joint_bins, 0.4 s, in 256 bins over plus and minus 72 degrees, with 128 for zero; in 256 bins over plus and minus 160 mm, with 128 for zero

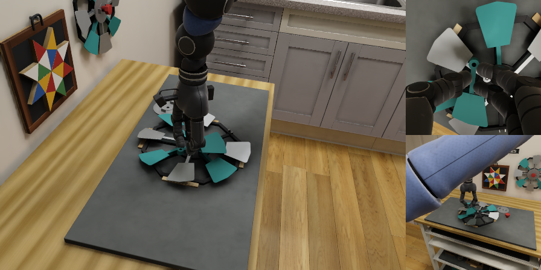R joints -22 117 9 122 -65 13 -138, 557 -557 83, 0 0 -100, 0 -100 0, 3, tips 0 -13 176, 15 14 178, -15 11 178. Torso joints 578. Base. Camera 804 35 609, -34 -71 -61, -92 38 7

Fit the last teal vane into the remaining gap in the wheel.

152 121 105 132 125 125 115 0 128 128 128 128 128 128 128 128 128 128 128 128 128
